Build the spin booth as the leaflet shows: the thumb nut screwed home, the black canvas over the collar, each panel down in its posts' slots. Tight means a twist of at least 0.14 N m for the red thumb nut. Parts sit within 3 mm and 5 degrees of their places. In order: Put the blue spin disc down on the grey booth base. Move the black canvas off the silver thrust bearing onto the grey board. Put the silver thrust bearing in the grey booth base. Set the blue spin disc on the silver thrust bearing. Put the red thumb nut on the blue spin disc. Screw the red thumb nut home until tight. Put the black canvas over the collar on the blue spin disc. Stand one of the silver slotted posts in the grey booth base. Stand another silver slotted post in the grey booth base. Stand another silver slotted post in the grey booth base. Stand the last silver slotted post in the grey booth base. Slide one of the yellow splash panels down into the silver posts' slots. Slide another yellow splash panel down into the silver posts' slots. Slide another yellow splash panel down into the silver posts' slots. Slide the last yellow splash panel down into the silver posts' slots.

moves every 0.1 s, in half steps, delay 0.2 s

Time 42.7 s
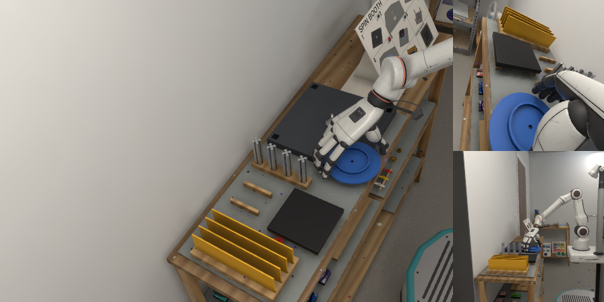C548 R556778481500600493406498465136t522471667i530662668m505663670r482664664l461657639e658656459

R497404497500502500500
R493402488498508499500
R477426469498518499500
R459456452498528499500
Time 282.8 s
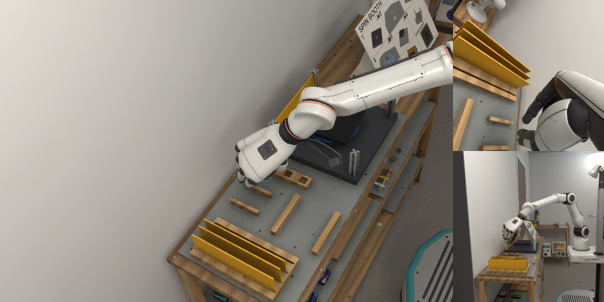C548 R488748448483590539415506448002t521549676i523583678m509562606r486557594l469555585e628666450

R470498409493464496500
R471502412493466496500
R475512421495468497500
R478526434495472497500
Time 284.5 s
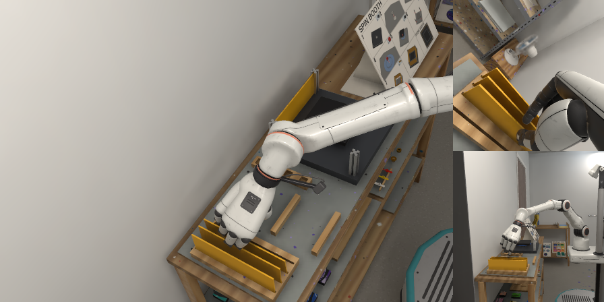C548 R476761416475594525444507418002t521549676i523583678m509562606r486557594l469555585e608682443

R504510501i499504501
hold
Ri499505501
Rt500501500i500502501
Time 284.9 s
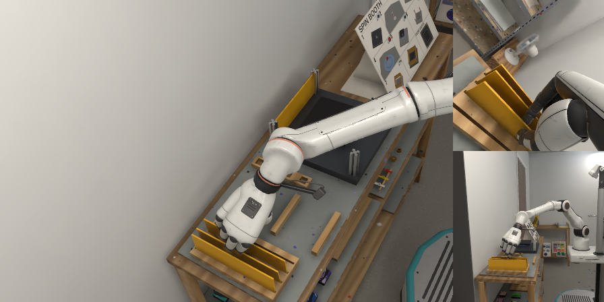C548 R476765415474594524444506417000t521549676i523580677m509562606r486557594l469555585e608682443

Rt500504500i500499501
hold
Rt500504501i500497501
R504498501t500503501i500497501
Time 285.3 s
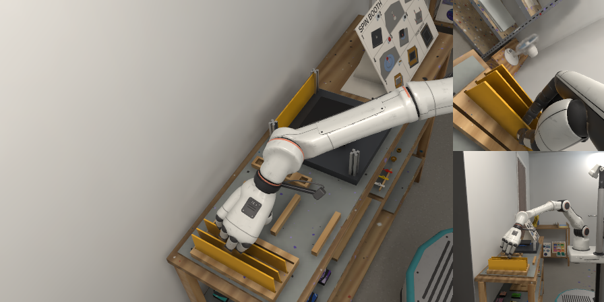C548 R476765415474594524444506417000t522552676i523579678m509562606r486557594l469555585e608682443

R506476502t500504500i501496500
R505450503t500502499i501497499
R503422503t500508497i501492497m500500498r500500499l501500499
R503404503t501515495i502486495m500499495r500500496l501501496
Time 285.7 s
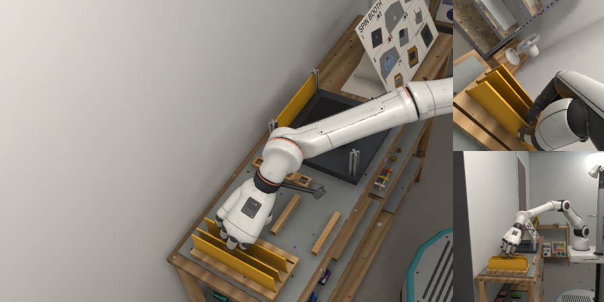C548 R476763416475594525444507417000t522554677i523576679m509562606r486557594l469555585e608682443

R505392505t502518494i503482493
R512396511m500500495r500500496l501501496
R526408536m500500495r500500496l501501497
R542428561r500501496l501501497
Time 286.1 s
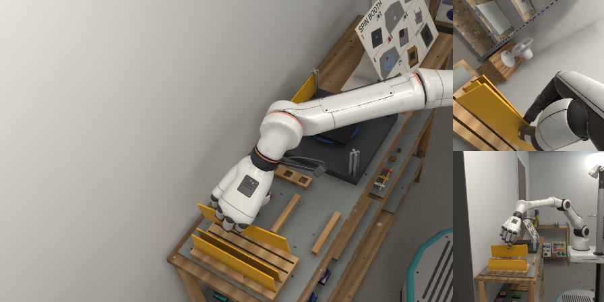C548 R476743417475594525444507417000t521556676i523575678m509561601r486557590l470556581e610680444

R556460579499500498500t502517494m500500496r500501496l500501497
R562486586m500500496r500501496l500501497
R563498591501502496500
R563500591m500500496r500501496l500501497
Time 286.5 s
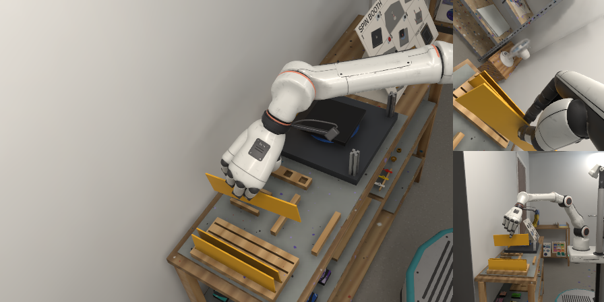C548 R486730430475594524444506417000t521556676i524575678m509562595r486558585l470558577e618673448

R563500591
R563500593m500501497r499501497l500501497
R565500593
R563500591499502496500m500502498r499502499
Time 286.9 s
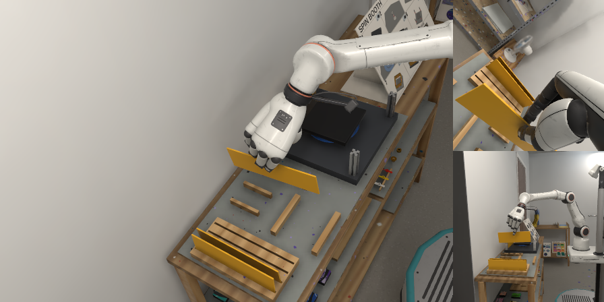C548 R499730450475594524444507418000t521556676i524575678m509562591r486559581l469559573e631664454

R565500591
R563500591502500494500
R565500593
R565500593
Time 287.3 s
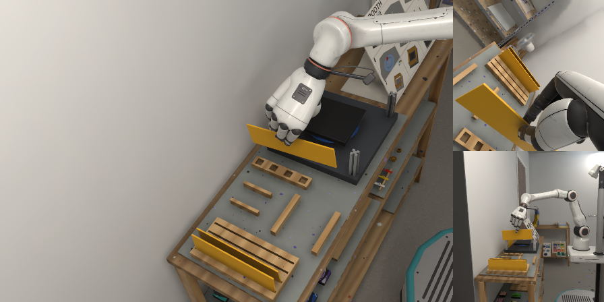C548 R512730469476594524443506418000t521556676i524575678m509564589r485560580l469559572e642660458

R565500593501502496500
R563500591
R563502593
R565502593501502496500
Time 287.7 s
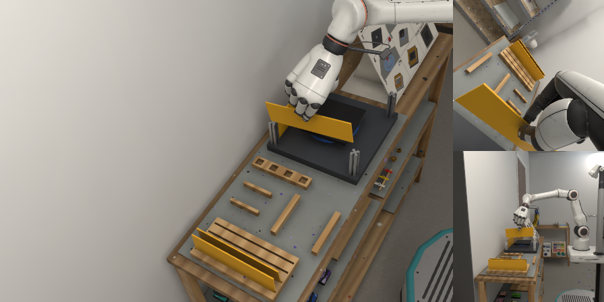C548 R526730489477594524443507418000t521556676i524575678m509564589r485560580l469559572e649658461

R563500591
R563500591
R563500593501500496500
R564502595502500494500
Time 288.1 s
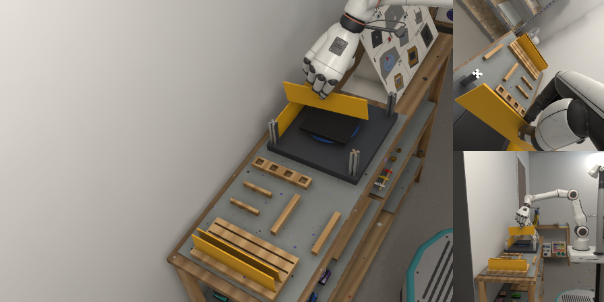C548 R539730509478594524443507418000t521556676i524575678m509564589r485560580l469559572e653658464

R563502593t503517494r500501499
R563502591501502496500
R561502590
R558502585501502496500
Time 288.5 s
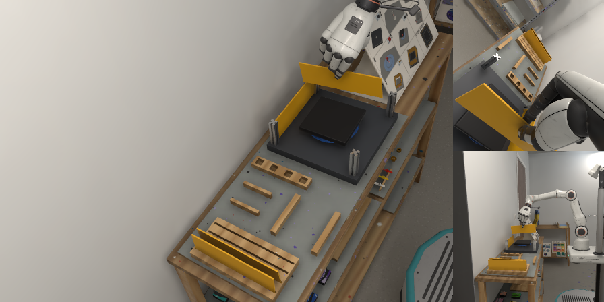C548 R553730529479595524443508418000t522556676i524575678m509564589r485561579l469559572e654658469

R542508561
R527514538501500496500
R514512518
hold
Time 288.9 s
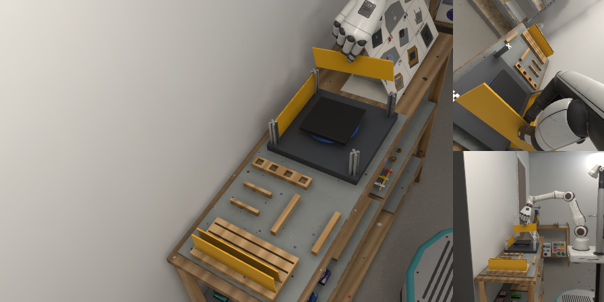C548 R563731544480595524443508419000t522556676i524575678m509564589r486561579l469559572e653660476

hold
hold
hold
hold
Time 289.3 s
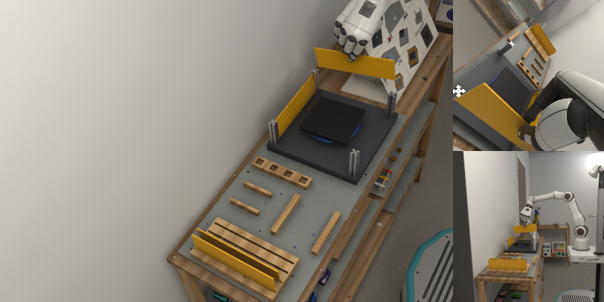C548 R564733546481595524443509418000t522556676i524575678m509564589r486561579l469559572e653661477

R501498496
hold
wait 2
R502500501495502503500
R504500501492504506500
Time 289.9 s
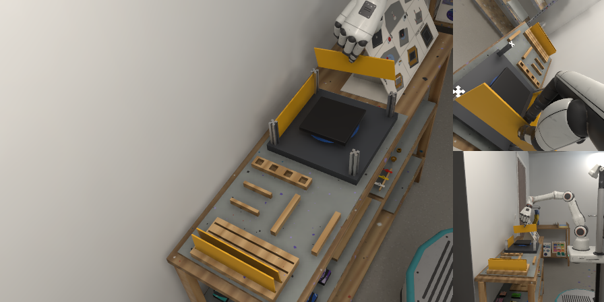C548 R564733546481595524443509419000t522556676i524575678m509564589r486561579l469559572e653661477

R506500502492504508500
R504500499489504510500
R502502499489504510500
R504502501489504510500
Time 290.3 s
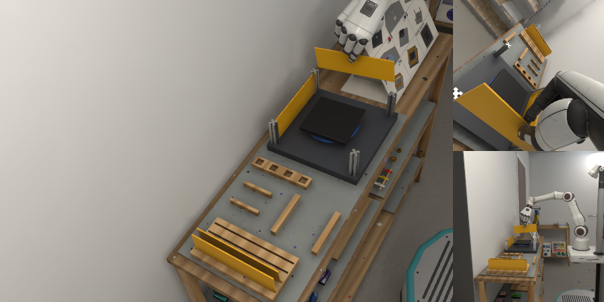C548 R564733546478595520441503420000t522556676i524575678m509564589r486561579l469559572e653661478

R504500499490504508500
R504500499492504506500
R502500499495502505500t504517494
hold
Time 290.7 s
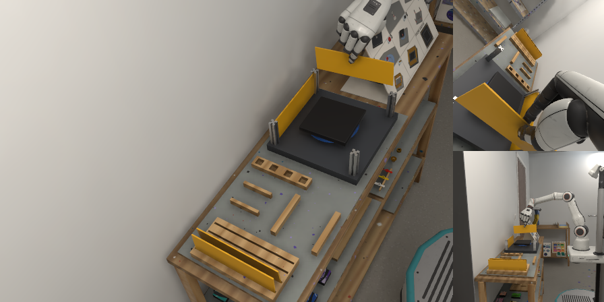C548 R564733545472595513438492422000t522556676i524575678m509564589r486561579l469559572e654661479

hold
hold
R501502498
R499506498
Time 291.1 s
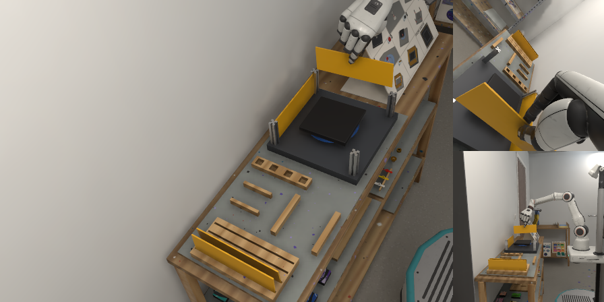C548 R564734545470595511438489422000t522556676i524575678m509564589r486561579l469559572e654661480

R499506496
R501506496
R502506499
R501506498
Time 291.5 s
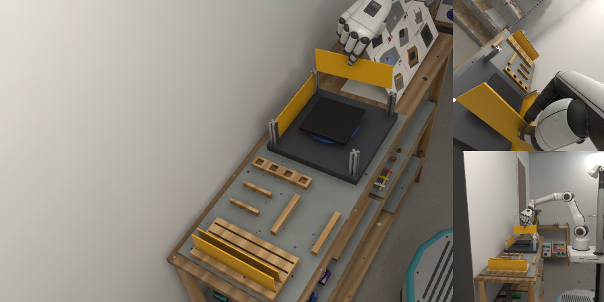C548 R564735545470595511438489422000t522556676i524575678m509564589r486561579l469559572e654661480

R500506500
R502506501
R502504501
R502500499
